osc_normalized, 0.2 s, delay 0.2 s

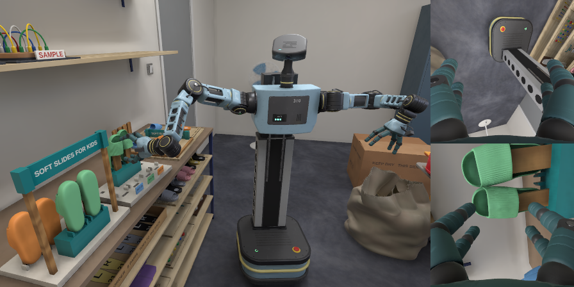R 347 -729 194, -44 -88 -18, 18 11 -98, 67, tips 19 -42 131, 19 42 131, -19 42 131, -19 -42 131. L 242 413 138, -13 -37 -92, 6 -93 36, 112, tips 19 66 131, 19 -66 131, -19 -66 131, -19 66 131. Base. Camera 1332 -368 594, -93 0 -37, 1 100 -2

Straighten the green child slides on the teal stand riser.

[-0.023, -0.041, -0.010, -0.007, -0.010, 0.028, -0.20, 0.000, 0.000, 0.000, 0.000, 0.000, 0.000, 0.000, 0.000, 0.000, 0.000, 0.000, 0.000, 0.000, 0.000, 0.000, 0.000, 0.000, 0.000, -1.00, 0.000, 0.000, 0.000, 0.000, 0.000, 0.000, 0.000, 0.000, 0.000, 0.000, 0.000, 0.000, 0.000, 0.000, 0.000]
